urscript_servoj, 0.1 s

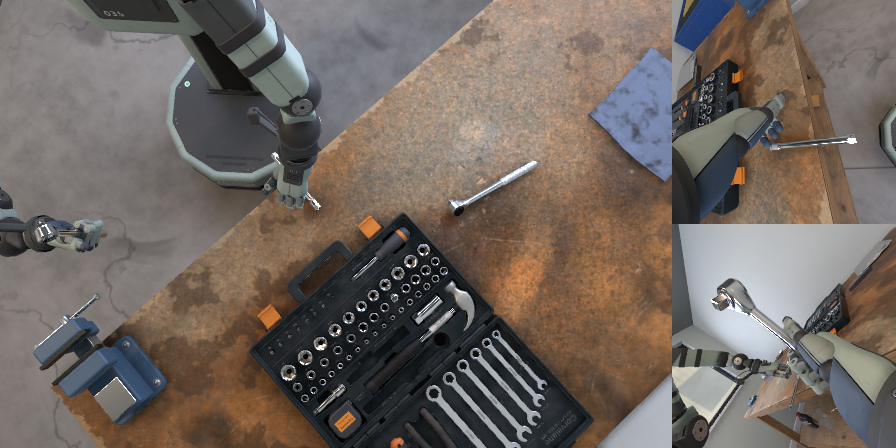R joints 69 42 91 83 -18 -60 8, 479 -36 171, -68 66 32, 68 73 -5, 0, tips 54 81 66, 19 36 48, 4 36 44, -10 35 41. L joints 152 -7 -34 133 -33 -8 -27, 374 284 67, -32 5 -95, -93 19 32, 0, tips 54 -81 67, 19 -68 88, 4 -71 93, -11 -66 89. Torso joints 725. Camera 568 378 984, -11 -1 -99, -6 100 0
servoj([1.2022, 0.7273, 1.5872, 1.4410, -0.3068, -1.0421, 0.1481]) # right
rq_move(255) # right
set_thumb([0.054, 0.081, 0.066]) # right
set_index([0.019, 0.036, 0.048]) # right
set_middle([0.004, 0.036, 0.044]) # right
set_ring([-0.010, 0.035, 0.041]) # right
servoj([2.6459, -0.1264, -0.5927, 2.3261, -0.5677, -0.1417, -0.4690]) # left
rq_move(255) # left
set_thumb([0.054, -0.081, 0.067]) # left
set_index([0.019, -0.068, 0.088]) # left
set_middle([0.004, -0.071, 0.093]) # left
set_ring([-0.011, -0.066, 0.089]) # left
set_torso([0.725])

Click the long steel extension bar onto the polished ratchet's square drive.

servoj([1.2067, 0.7290, 1.5844, 1.4444, -0.3053, -1.0395, 0.1455]) # right
set_thumb([0.054, 0.080, 0.067]) # right
set_index([0.019, 0.038, 0.047]) # right
set_middle([0.004, 0.038, 0.044]) # right
set_ring([-0.010, 0.037, 0.039]) # right
servoj([2.6489, -0.1925, -0.5766, 2.3393, -0.4973, -0.1500, -0.1006]) # left
set_thumb([0.054, -0.081, 0.066]) # left
set_index([0.019, -0.067, 0.088]) # left
set_ring([-0.012, -0.066, 0.089]) # left
